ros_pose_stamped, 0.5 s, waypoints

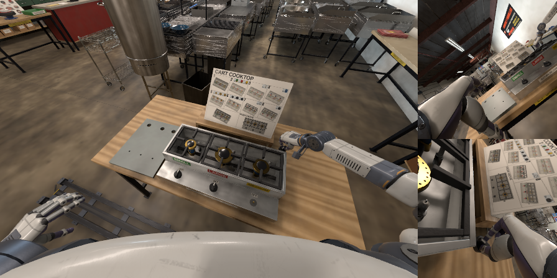R 567 -416 889, 14 -22 -97, 83 56 0, 1, tips 15 34 125, 16 57 126, 7 44 67, -10 41 60, -22 40 54. L 208 440 1011, 56 -32 -76, -66 38 -65, 96, tips 15 12 123, 21 -106 124, 4 -106 125, -13 -107 121, -28 -104 102. Base. Head 0 52. Camera 125 0 1523, 62 0 -79, 0 -100 0
right_pose: {position: {x: 0.5670, y: -0.4160, z: 0.8885}, orientation: {x: 0.464, y: 0.876, z: -0.062, w: 0.114}}
right_gripper: {position: 0.0013}
right_thumb: {thumb_x: 0.0154, thumb_y: 0.0344, thumb_z: 0.1248}
right_index: {index_x: 0.0160, index_y: 0.0573, index_z: 0.1260}
right_middle: {middle_x: 0.0066, middle_y: 0.0441, middle_z: 0.0671}
right_ring: {ring_x: -0.0103, ring_y: 0.0414, ring_z: 0.0599}
right_little: {little_x: -0.0218, little_y: 0.0401, little_z: 0.0542}
left_pose: {position: {x: 0.2080, y: 0.4395, z: 1.0110}, orientation: {x: -0.473, y: 0.811, z: -0.298, w: 0.172}}
left_gripper: {position: 0.0960}
left_thumb: {thumb_x: 0.0150, thumb_y: 0.0121, thumb_z: 0.1229}
left_index: {index_x: 0.0211, index_y: -0.1059, index_z: 0.1241}
left_middle: {middle_x: 0.0043, middle_y: -0.1059, middle_z: 0.1251}
left_ring: {ring_x: -0.0127, ring_y: -0.1069, ring_z: 0.1213}
left_little: {little_x: -0.0281, little_y: -0.1043, little_z: 0.1023}
base: {forward: 0.0000, left: 0.0000, turn_left: 0.000}
head: {pan: 0.001, tilt: 0.906}

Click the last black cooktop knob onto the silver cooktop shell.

right_pose: {position: {x: 0.5770, y: -0.3960, z: 0.9285}, orientation: {x: 0.627, y: 0.768, z: -0.083, w: 0.100}}
right_gripper: {position: 0.0000}
right_thumb: {thumb_x: 0.0154, thumb_y: 0.0396, thumb_z: 0.1229}
right_index: {index_x: 0.0169, index_y: 0.0513, index_z: 0.1242}
right_middle: {middle_x: 0.0066, middle_y: 0.0441, middle_z: 0.0672}
right_ring: {ring_x: -0.0105, ring_y: 0.0417, ring_z: 0.0591}
right_little: {little_x: -0.0210, little_y: 0.0409, little_z: 0.0537}
left_pose: {position: {x: 0.2084, y: 0.4397, z: 1.0110}, orientation: {x: -0.473, y: 0.811, z: -0.298, w: 0.172}}
left_thumb: {thumb_x: 0.0150, thumb_y: 0.0122, thumb_z: 0.1229}
left_index: {index_x: 0.0211, index_y: -0.1061, index_z: 0.1244}
left_middle: {middle_x: 0.0043, middle_y: -0.1061, middle_z: 0.1251}
left_ring: {ring_x: -0.0129, ring_y: -0.1067, ring_z: 0.1221}
left_little: {little_x: -0.0286, little_y: -0.1047, little_z: 0.1016}
base: {forward: 0.0000, left: 0.0001, turn_left: 0.000}
